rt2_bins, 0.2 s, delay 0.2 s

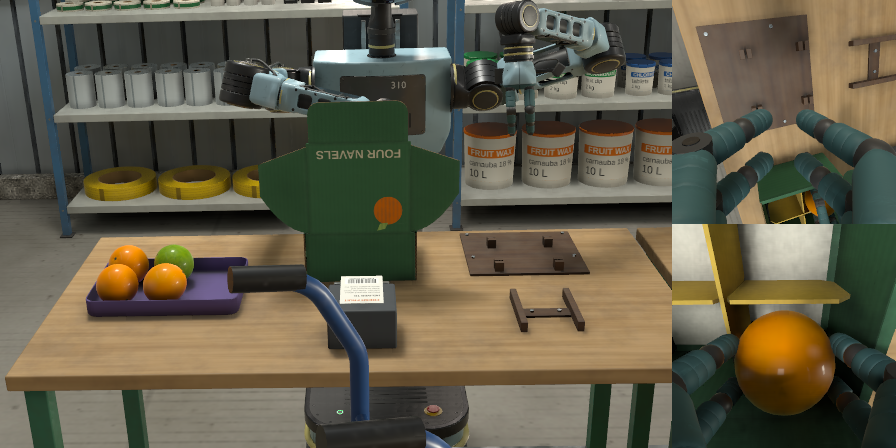R 471 -11 101, 12 0 -99, 0 100 0, 62, tips 19 -39 131, 19 39 131, -19 39 131, -19 -39 131. L 375 275 271, 24 4 -97, 96 -15 23, 16, tips 19 16 131, 19 -16 131, -19 -16 131, -19 16 131. Base. Camera 2220 -49 792, -93 -3 -36, -2 100 -3

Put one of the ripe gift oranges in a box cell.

0 128 128 128 128 128 128 148 128 128 128 128 128 128 128 128 128 128 128 128 128 128 128 128 128 128 218 128 128 128 128 128 128 128 128 128 128 128 128 128 128 128
